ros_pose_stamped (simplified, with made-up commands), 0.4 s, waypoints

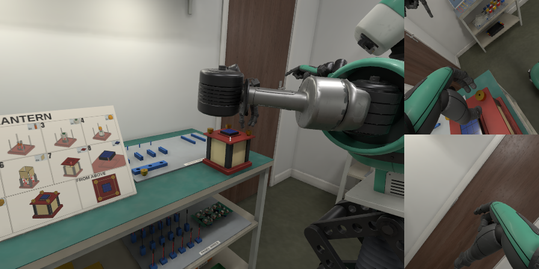R 564 -382 330, 65 0 -76, 76 -1 65, 72, tips 16 -12 123, 15 106 123, 6 44 74, -10 40 66, -21 39 59. L 478 62 185, 0 -1 -100, -4 100 -1, 37, tips 15 -21 124, 24 -73 125, 6 -73 125, -10 -40 66, -21 -39 59. Base. Camera -97 763 416, 74 -60 -30, -62 -78 4
right_pose: {position: {x: 0.5637, y: -0.3824, z: 0.3296}, orientation: {x: 0.667, y: 0.660, z: 0.244, w: 0.244}}
right_gripper: {position: 0.0719}
right_thumb: {thumb_x: 0.0156, thumb_y: -0.0122, thumb_z: 0.1230}
right_index: {index_x: 0.0150, index_y: 0.1059, index_z: 0.1234}
right_middle: {middle_x: 0.0059, middle_y: 0.0435, middle_z: 0.0740}
right_ring: {ring_x: -0.0099, ring_y: 0.0397, ring_z: 0.0659}
right_little: {little_x: -0.0215, little_y: 0.0393, little_z: 0.0595}
left_pose: {position: {x: 0.4776, y: 0.0620, z: 0.1848}, orientation: {x: 0.018, y: -1.000, z: 0.005, w: 0.002}}
left_gripper: {position: 0.0373}
left_thumb: {thumb_x: 0.0151, thumb_y: -0.0207, thumb_z: 0.1241}
left_index: {index_x: 0.0239, index_y: -0.0729, index_z: 0.1252}
left_middle: {middle_x: 0.0058, middle_y: -0.0731, middle_z: 0.1254}
left_ring: {ring_x: -0.0101, ring_y: -0.0404, ring_z: 0.0659}
left_little: {little_x: -0.0214, little_y: -0.0387, little_z: 0.0595}
base: {forward: 0.0000, left: 0.0000, turn_left: 0.000}

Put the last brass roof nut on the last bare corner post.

right_pose: {position: {x: 0.5640, y: -0.3821, z: 0.3294}, orientation: {x: 0.667, y: 0.660, z: 0.244, w: 0.244}}
right_gripper: {position: 0.0717}
right_thumb: {thumb_x: 0.0156, thumb_y: -0.0124, thumb_z: 0.1231}
right_middle: {middle_x: 0.0059, middle_y: 0.0435, middle_z: 0.0739}
right_little: {little_x: -0.0213, little_y: 0.0394, little_z: 0.0594}
left_pose: {position: {x: 0.4968, y: 0.1111, z: 0.1847}, orientation: {x: 0.237, y: -0.972, z: 0.002, w: 0.003}}
left_gripper: {position: 0.0376}
left_thumb: {thumb_x: 0.0151, thumb_y: -0.0210, thumb_z: 0.1241}
left_index: {index_x: 0.0238, index_y: -0.0726, index_z: 0.1251}
left_middle: {middle_x: 0.0058, middle_y: -0.0732, middle_z: 0.1254}
left_little: {little_x: -0.0211, little_y: -0.0388, little_z: 0.0597}
base: {forward: -0.0001, left: 0.0000, turn_left: 0.000}
